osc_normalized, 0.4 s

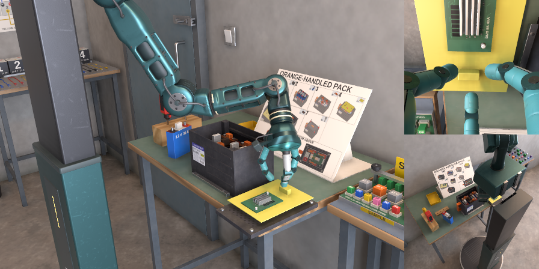R 347 -342 84, -1 3 -100, 50 87 2, 39, tips 0 -28 152, 24 14 152, -24 14 152. Base. Camera -435 -1115 630, 53 77 -35, 81 -58 -7

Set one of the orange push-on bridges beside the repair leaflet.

[-0.105, 0.126, 0.319, -0.009, -0.012, 0.427, 0.48, 0.000, 0.000, 0.000, 0.000, 0.000, 0.000, 0.000, 0.000, 0.000, 0.000, 0.000, 0.000]
